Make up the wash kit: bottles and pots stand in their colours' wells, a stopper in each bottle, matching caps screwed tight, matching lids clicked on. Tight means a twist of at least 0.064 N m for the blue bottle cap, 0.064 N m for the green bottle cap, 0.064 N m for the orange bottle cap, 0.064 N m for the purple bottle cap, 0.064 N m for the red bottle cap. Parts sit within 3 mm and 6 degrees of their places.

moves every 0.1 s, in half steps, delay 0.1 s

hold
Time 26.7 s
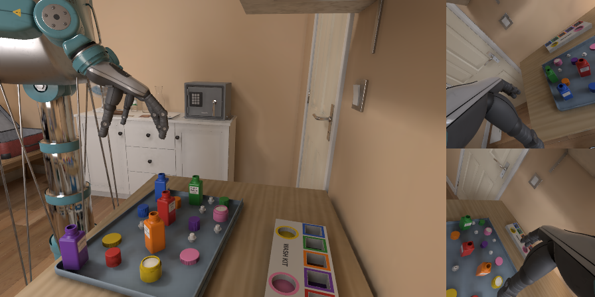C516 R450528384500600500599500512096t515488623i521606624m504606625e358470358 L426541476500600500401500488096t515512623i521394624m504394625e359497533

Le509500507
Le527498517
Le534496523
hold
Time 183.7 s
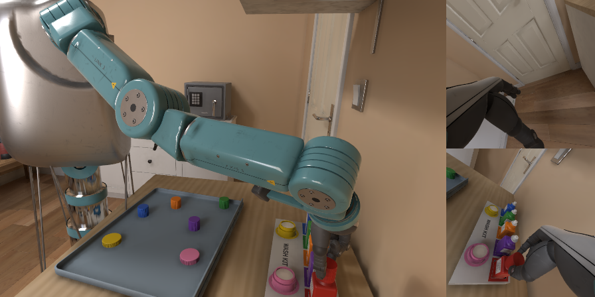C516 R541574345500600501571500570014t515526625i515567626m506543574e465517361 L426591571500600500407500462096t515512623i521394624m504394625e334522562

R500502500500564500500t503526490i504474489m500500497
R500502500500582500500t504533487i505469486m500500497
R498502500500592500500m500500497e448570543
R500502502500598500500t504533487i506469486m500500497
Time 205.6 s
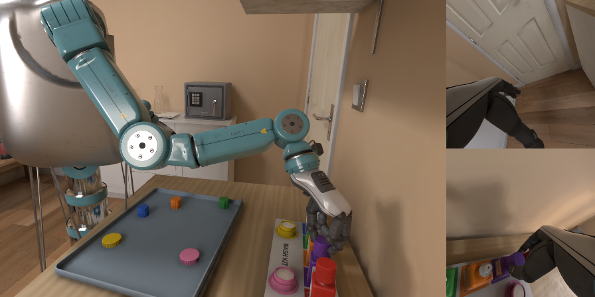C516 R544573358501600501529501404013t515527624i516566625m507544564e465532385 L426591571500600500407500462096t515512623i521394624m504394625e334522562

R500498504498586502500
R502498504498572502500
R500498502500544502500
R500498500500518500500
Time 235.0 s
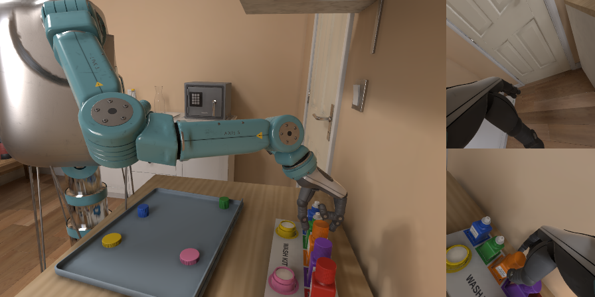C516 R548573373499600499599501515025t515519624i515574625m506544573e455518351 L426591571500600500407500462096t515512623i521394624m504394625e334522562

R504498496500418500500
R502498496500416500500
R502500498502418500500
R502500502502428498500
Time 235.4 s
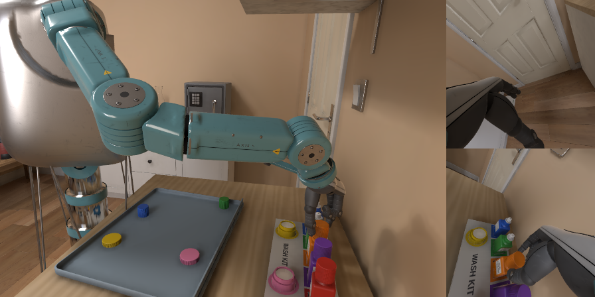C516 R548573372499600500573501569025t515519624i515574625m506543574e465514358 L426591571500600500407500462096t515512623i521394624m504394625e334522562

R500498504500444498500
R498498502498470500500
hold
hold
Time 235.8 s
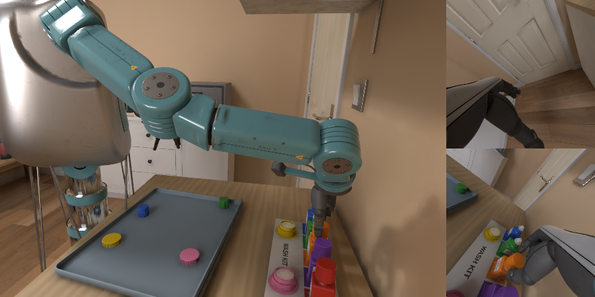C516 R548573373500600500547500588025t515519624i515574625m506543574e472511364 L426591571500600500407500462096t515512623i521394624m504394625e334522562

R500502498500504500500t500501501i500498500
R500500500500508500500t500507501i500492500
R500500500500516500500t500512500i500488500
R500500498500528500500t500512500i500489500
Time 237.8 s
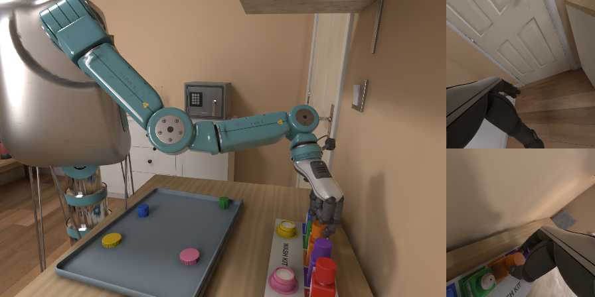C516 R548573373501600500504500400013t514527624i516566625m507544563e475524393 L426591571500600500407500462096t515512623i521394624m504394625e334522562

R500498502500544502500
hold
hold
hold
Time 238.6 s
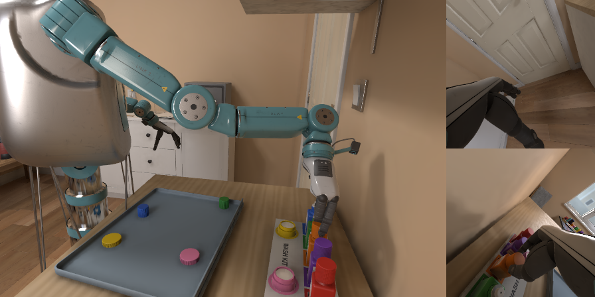C516 R548573373500600500481500402015t516526625i515567626m507545563e479520396 L426591571500600500407500462096t515512623i521394624m504394625e334522562

R500500500500444500500t500498500i500501500e450556455
R500502500500416500500t500498500i500502500
R498502500500404500500t499495500i500505500m500500501
R498500500500402500500m500499505
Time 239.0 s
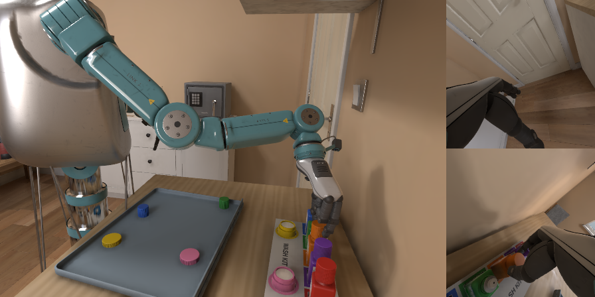C516 R548573373500600500527500404019t516524625i515569626m507545563e467531384 L426591571500600500407500462096t515512623i521394624m504394625e334522562

R500498500502400500500m500499506
R502498500502400500500m500500506
R502498498502402500500m500500506e456480415
R500500498502402500500m500500505
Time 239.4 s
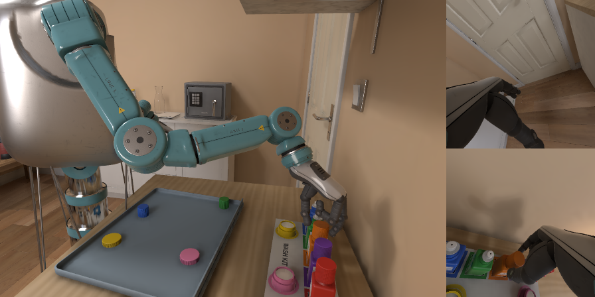C516 R548573373499600500584500447024t515520625i515573626m507544569e455532367 L426591571500600500407500462096t515512623i521394624m504394625e334522562

R500500498502402498500m500500502
R502500498502402498500m500500502
R502498498502406500500
R502498496502408500500
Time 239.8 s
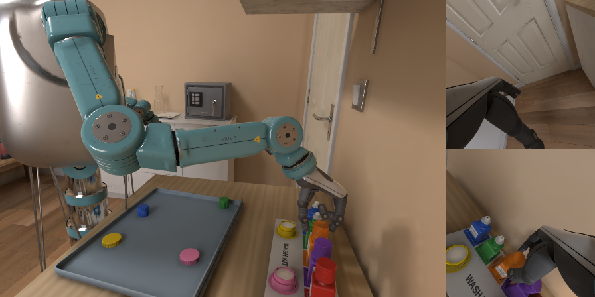C516 R548574373500600499599501516024t515520625i515574626m507544573e454523355 L426591571500600500407500462096t515512623i521394624m504394625e334522562

R502498496502410500500
R502498496502412500500
R502498498502418500500
R502500500500430498500
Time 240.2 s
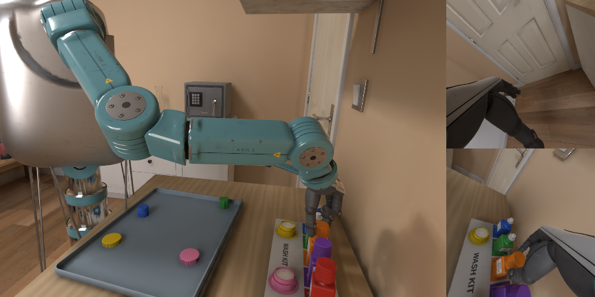C516 R548573373499600500569501572024t515520625i515574626m507544574e466516360 L426591571500600500407500462096t515512623i521394624m504394625e334522562

R500498502500454498500
R500500502500478500500
hold
hold
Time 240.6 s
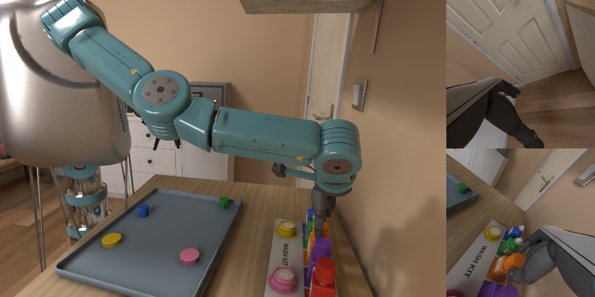C516 R548573373500600501546499589024t515520625i515574626m507544574e473512366 L426591571500600500407500462096t515512623i521394624m504394625e334522562

Rt500501500i500498500
R498500500500504500500t500507500i500493500
R498500500500508500500t500513500i501488500
R500500498500516500500t500507500i500493500
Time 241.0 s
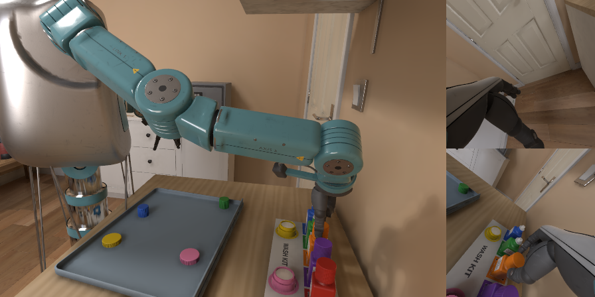C516 R548573373500600500548500588018t515523625i515570626m507544574e472513364 L426591571500600500407500462096t515512623i521394624m504394625e334522562

R502500498500530500500t501505498i501494498m500500499
R500502498498556500500t501512496i502487495m500500497
R498502500500582500500t502518494i503482494
R498500502502592500500m500500497e433534467
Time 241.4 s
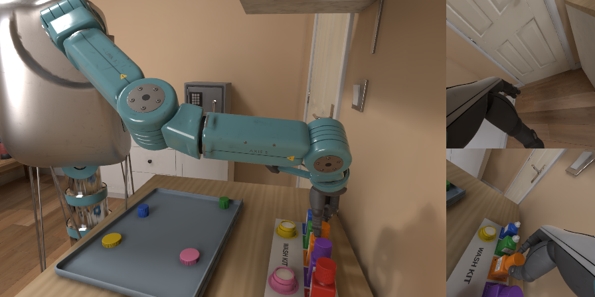C516 R548574373500600499572501569014t515526624i516566625m507544572e461518356 L426591571500600500407500462096t515512623i521394624m504394625e334522562

R500500502502594498500t502518495m500500497
R502500502500596498500m500500497
R502498502500598500500m500500497e485540531
R500500500500598500500
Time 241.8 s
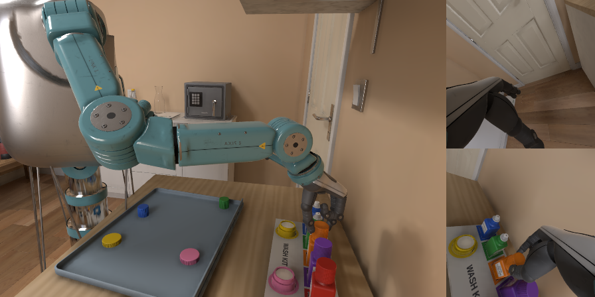C516 R548574373500600500600500508013t515527624i516566625m507544568e453526357 L426591571500600500407500462096t515512623i521394624m504394625e334522562

R502500500500600500500m500500497
R502500500500600500500
R500500500500600500500m500500497
R500500500500598502500
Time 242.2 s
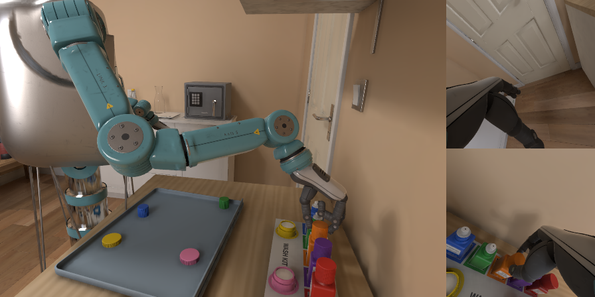C516 R548573373501600501580500440013t515527624i516566625m507544565e458533372 L426591571500600500407500462096t515512623i521394624m504394625e334522562

R500500502500598502500
R500500502498598502500m500501499
R500500502498598502500
R500500504500588502500
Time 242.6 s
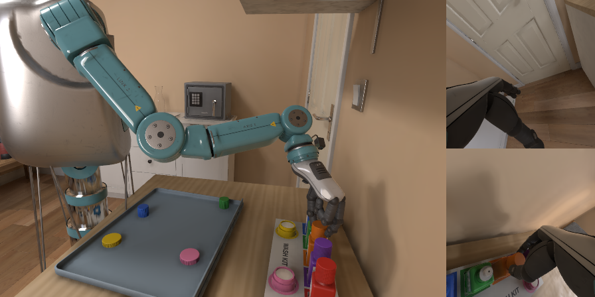C516 R548574372501600500521500402014t515527624i516566625m507544563e471528390 L426591571500600500407500462096t515512623i521394624m504394625e334522562

R500500504500572502500
R500500502500544502500
R500498502
hold
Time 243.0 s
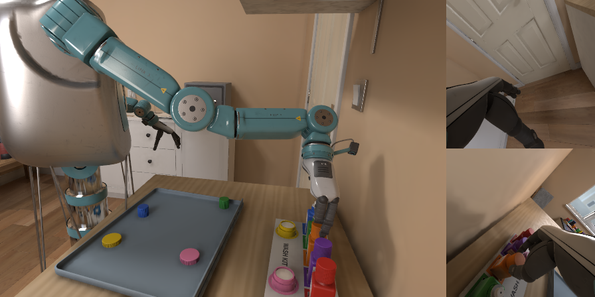C516 R548574373500600500478500403014t515527624i516566625m507545563e481517397 L426591571500600500407500462096t515512623i521394624m504394625e334522562

hold
R500500500500496500500t502514496i501486496
R500500500500492500500t501505499i500495499
R498500500500484500500t500499500i500501500
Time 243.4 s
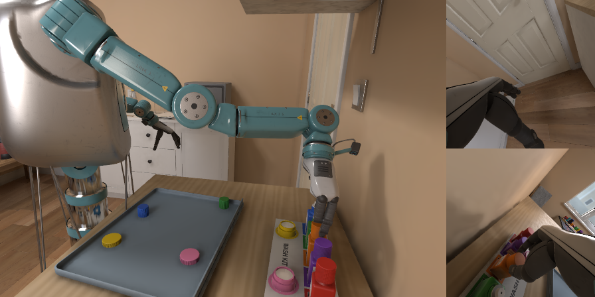C516 R548574373500600500479500402014t515527624i516566625m507545563e480518396 L426591571500600500407500462096t515512623i521394624m504394625e334522562

R500500500500472500500t500499500
R500500500500444500500t500498500i501501500e450554457
R500500500500416500500t500498500i501502500
R498502500500404500500t500495500i500505500m500500501
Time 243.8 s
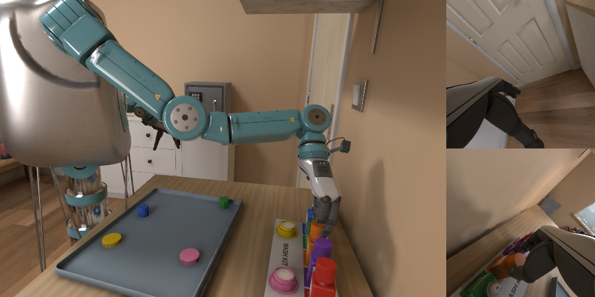C516 R548574373500600500510500401017t515524624i516568625m507545563e470529388 L426591571500600500407500462096t515512623i521394624m504394625e334522562

R500500500502402500500m500499505
R500500500502400500500i499503500m500498507e438512414
R500500500500400500500m500499507
R500500498500402498500i499501500m500500506
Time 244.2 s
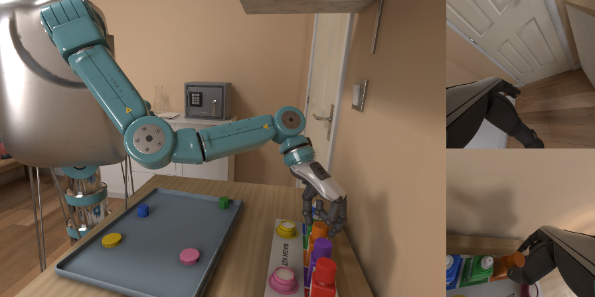C516 R548574373499600500574500433023t515520624i516573625m507543569e457532371 L426591571500600500407500462096t515512623i521394624m504394625e334522562

R502498498502402498500
R502498498502400500500
R502498498502402500500
R502500498502406500500m499500501
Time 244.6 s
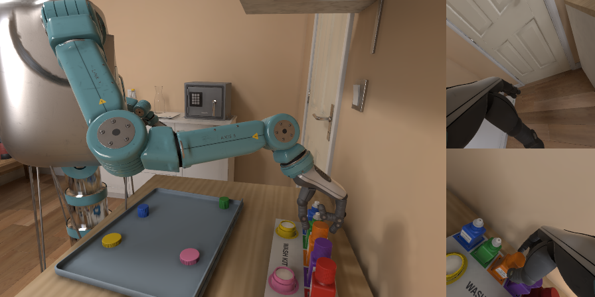C516 R548574373500600499600500499024t515520624i515573625m507543573e453525357 L426591571500600500407500462096t515512623i521394624m504394625e334522562

R502500496502408500500
R503498494502410500500m500500501
R502498496502412500500
R502498500502418500500
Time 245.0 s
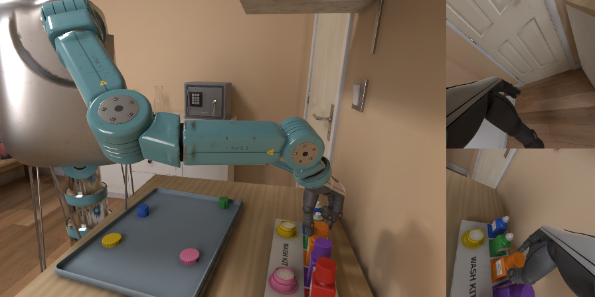C516 R548574372499600499579501561024t515520624i515574625m506543574e462518358 L426591571500600500407500462096t515512623i521394624m504394625e334522562

R502498502500430500500
R500498502500454498500
R498500500500478500500
hold
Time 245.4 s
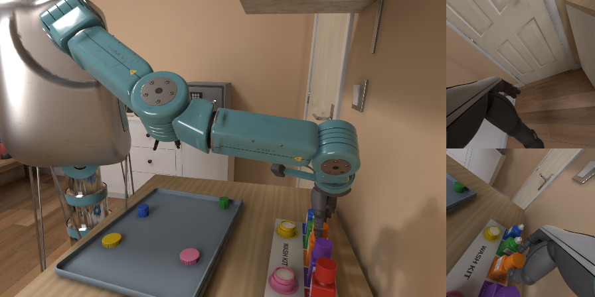C516 R548574373500600501547499588024t515520624i515574625m506543574e473512366 L426591571500600500407500462096t515512623i521394624m504394625e334522562

R500500500
hold
R500500500500504500500t500506500i500494500
R500500500500506500500t500511500i500489500
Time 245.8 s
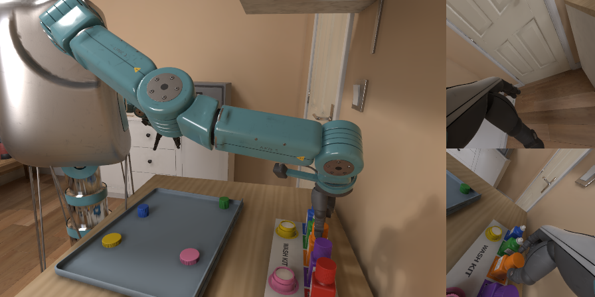C516 R548574373500600500546500589024t515520624i515573625m506543574e473512366 L426591571500600500407500462096t515512623i521394624m504394625e334522562

R500500498500512500500t500511500i501488500
R500502498500522500500t500501500i500498500
R500502498498544500500t500507498i501492497m500500498
R500502498498574500500t501514496i502486495m500500497
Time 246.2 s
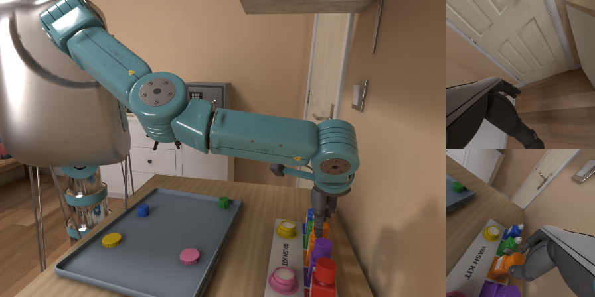C516 R548574373500600500557500582015t515525625i515567626m507543574e467516361 L426591571500600500407500462096t515512623i521394624m504394625e334522562

R498502502500590500500t502518495i503484495m500500497e423540461
R498500504502596498500t502519495i502483495m500500497e437550490
R500500502502598498500m500500497
R502500500502600498500m500500497e475548530
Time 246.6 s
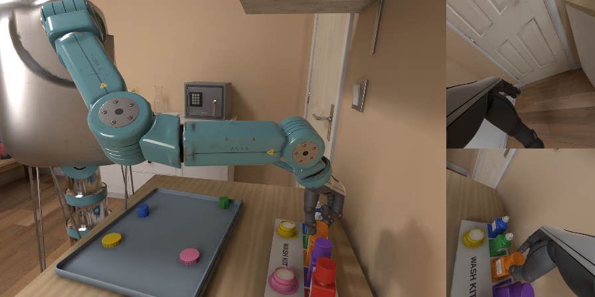C516 R548574373499600500595501531013t515527624i515566625m507543571e454525357 L426591571500600500407500462096t515512623i521394624m504394625e334522562

R502500500500600500500m500500497
R500500500500600500500
R502500500500598500500m500500497
R502502502500598500500
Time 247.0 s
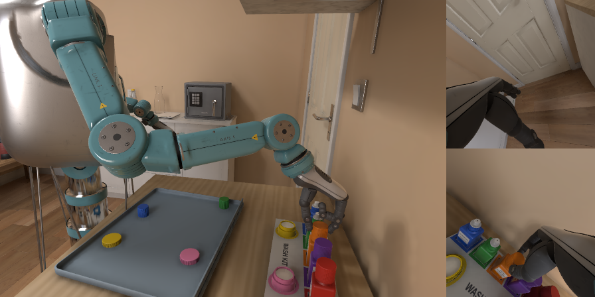C516 R548574373500600501592500461013t515527624i515566625m507544567e455533369 L426591571500600500407500462096t515512623i521394624m504394625e334522562

R500502502498598502500m500500497
R500500502498600502500
R500500502500600502500
R502500502500598502500m500501499
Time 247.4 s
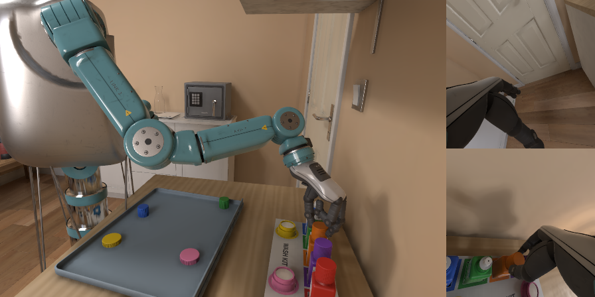C516 R548574372501600501543500410013t515527624i515566625m507544564e466532386 L426591571500600500407500462096t515512623i521394624m504394625e334522562

R500500504500590502500
R500500504498578502500
R500500502498552500500
R500498502500522500500
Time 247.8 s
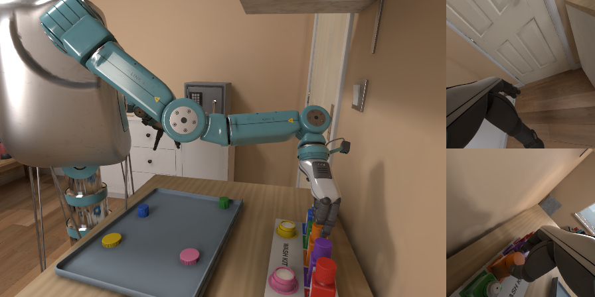C516 R548574373500600500484500401014t515527624i515566625m507544563e480519397 L426591571500600500407500462096t515512623i521394624m504394625e334522562

hold
R500500500500500500500
hold
hold
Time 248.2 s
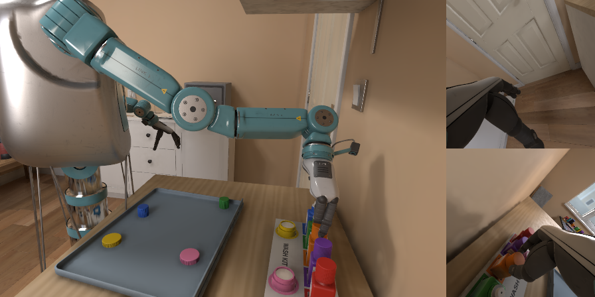C516 R548574373500600500479500402014t515527624i515566625m507544563e480518398 L426591571500600500407500462096t515512623i521394624m504394625e334522562

R500500500500498500500t502515496i503485496
R500500500500492500500t501506499i501494499
R498500500500484500500t500499500i500501500
R500500500500472500500
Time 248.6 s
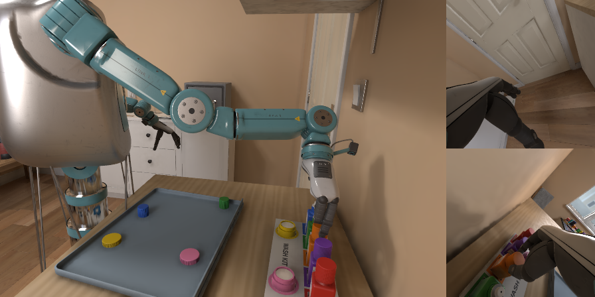C516 R548574373500600500485500401015t516526624i515567625m507544563e478521397 L426591571500600500407500462096t515512623i521394624m504394625e334522562

R500500500500444500500t500498500i500501500
R500500500500416500500t500498500i500502500e431562439
R498500498500404500500t500495500i500504500m500500501
R500500500500400500500t499495500i500505500m500499505
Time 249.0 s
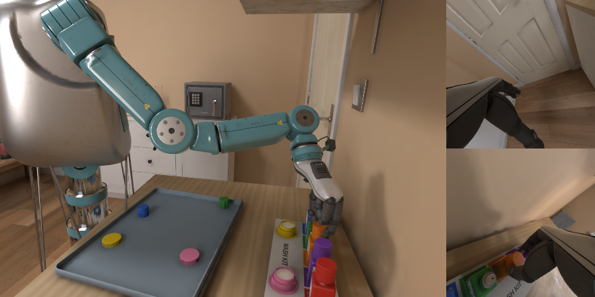C516 R548574373500600500537500407019t515523624i515570625m507544563e466532386 L426591571500600500407500462096t515512623i521394624m504394625e334522562

R500500500500400500500t500496500m500498507
R500500500502400500500m500499507
R500500498502402500500m499500506
R502498498502402498500
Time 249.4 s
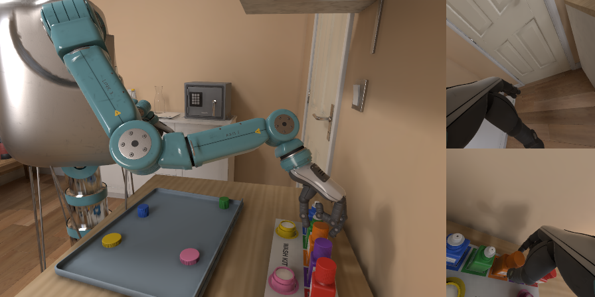C516 R548574373499600499590500456024t515519624i515574625m507543572e455534370 L426591571500600500407500462096t515512623i521394624m504394625e334522562

R502498500502402498500
R502498498502402500500
R502500496502404500500m500501501
R502498496502406500500
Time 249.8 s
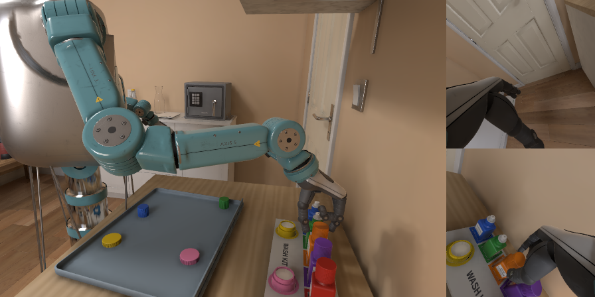C516 R548574373499600499597501526025t515519624i515574625m506543573e454525358 L426591571500600500407500462096t515512623i521394624m504394625e334522562

R502498496502404500500
R502498496502404500500
R502498498502416498500
R502498502500434498500
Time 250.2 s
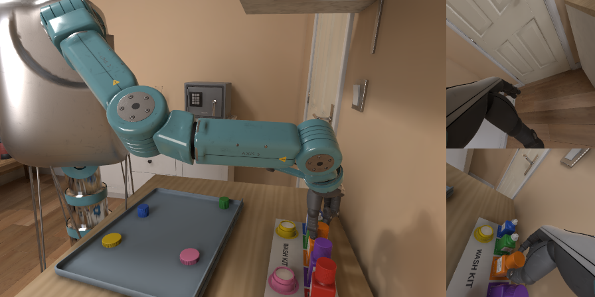C516 R548574373500600500560500580025t515519624i515574625m506544574e467516362 L426591571500600500407500462096t515512623i521394624m504394625e334522562

R500498502500460500500
hold
hold
hold
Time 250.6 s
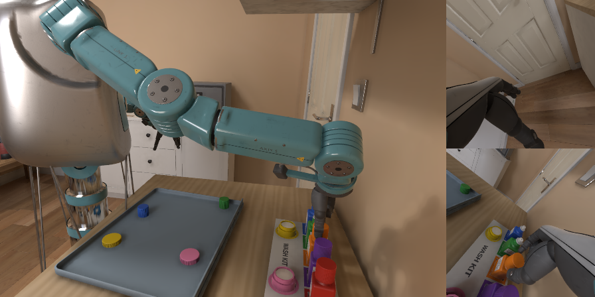C516 R548574373500600500545500589025t515519624i515574625m506544574e474512367 L426591571500600500407500462096t515512623i521394624m504394625e334522562

R500502500500504500500t500503500i500497500
R500502500500508500500t500508500i500492500
R500500498500516500500t500512500i501487500
R500500498498528500500t500509500i501491500
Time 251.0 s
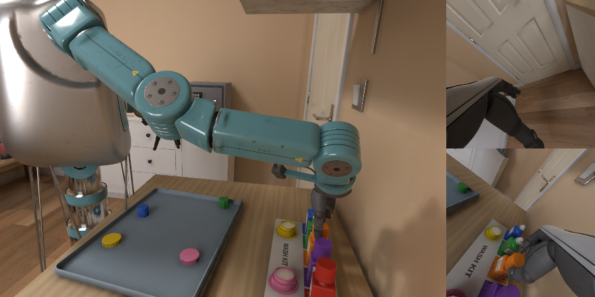C516 R548574373500600500551500586015t515526625i515568626m506544574e471514365 L426591571500600500407500462096t515512623i521394624m504394625e334522562

R500502498498556500500t500508498i501491498m500500499
R500502500500582500500t502521493i503480492m500500497
R498502502502592498500t504532487i505469486
R500502502502594498500t504532487m500500497e446532481
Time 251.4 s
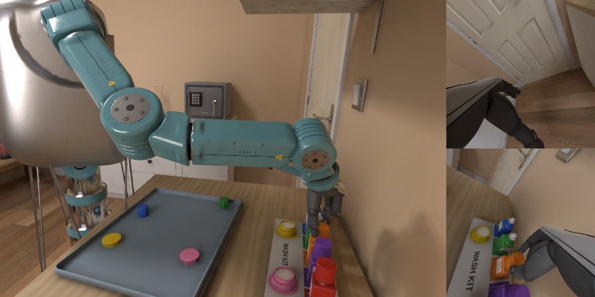C516 R548574373500600499587501550013t515527624i516566625m506544572e458521356 L426591571500600500407500462096t515512623i521394624m504394625e334522562

R500502502502596500500t504533486i505468486m500500497
R500502502500598500500m500500497
R500500500500598500500m500500497
R500502500500598500500
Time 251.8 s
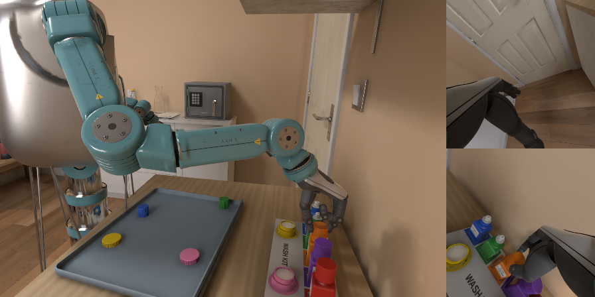C516 R548574373500600500598500483012t514528624i517566625m506544568e453529360 L426591571500600500407500462096t515512623i521394624m504394625e334522562

R502500500500592500500t505532487m500500497
R500500500498582500500
R500500500498562500500m500500497
R500502502500546502500
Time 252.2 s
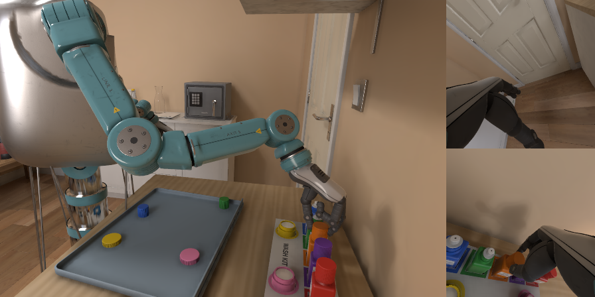C516 R548574373501600500573499431012t514528624i517566625m506544565e458533373 L426591571500600500407500462096t515512623i521394624m504394625e334522562

R500502500500538502500t506532487m500501498
R500500500500536502500
R500500502500536500500
R500500502500536500500
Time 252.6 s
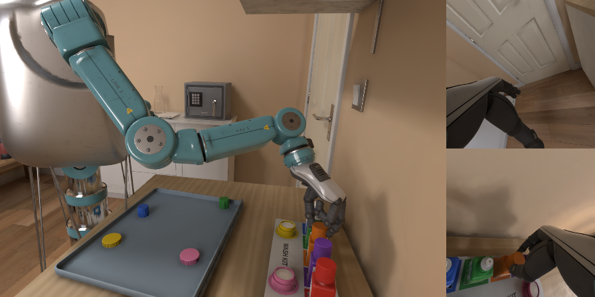C516 R548574373500600500551500414013t514528624i517566625m506545563e463533380 L426591571500600500407500462096t515512623i521394624m504394625e334522562

R500500500500534500500
R500500500500534502500
R500500500500536502500t507533487
R500500500500534500500
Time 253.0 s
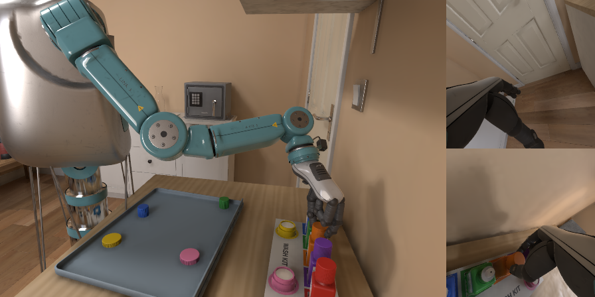C516 R548574373500600500528500404013t513528624i518566625m506545563e468530387 L426591571500600500407500462096t515512623i521394624m504394625e334522562

R500500500500526500500
R498500500500518500500t509533487
R498500500500514500500
R500500502500512500500
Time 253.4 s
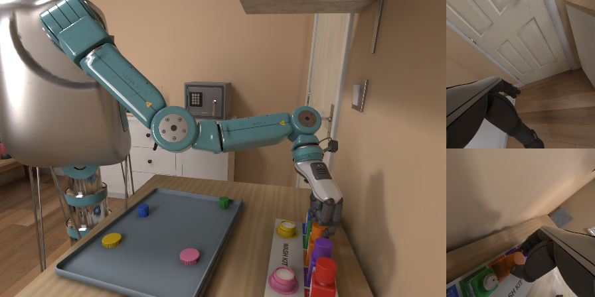C516 R548574373500600500513500401013t513528624i518566625m506545563e471528390 L426591571500600500407500462096t515512623i521394624m504394625e334522562

R500500502500512500500t510533486
R500500500500496500500
R500500500500492500500
hold
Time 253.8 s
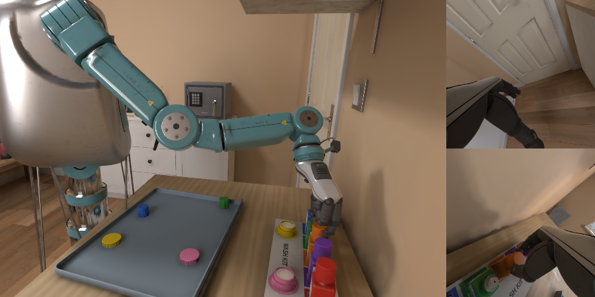C516 R548574373500600500513500401013t513528624i518566625m506545563e471528390 L426591571500600500407500462096t515512623i521394624m504394625e334522562

hold
Rt511533486
Rt507521493i501480493
R500498500t501504499i500496499
Rt500499500i500501500
R500496500t500499500i500501500
Rt501499500i500501500
R500496500t501498500i500502500
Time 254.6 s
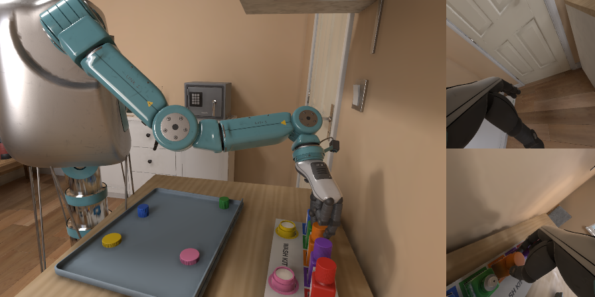C516 R548574373500600500513500401016t513526624i518568626m506545563e472528390 L426591571500600500407500462096t515512623i521394624m504394625e334522562

R500488500t501491500i499507500m500499503
R498468500500498500500t502488500i499512500m500499507
R491454511500490500500t501491500i498508500m500498507
R472454540500474502500t501496500i498503500m500500506
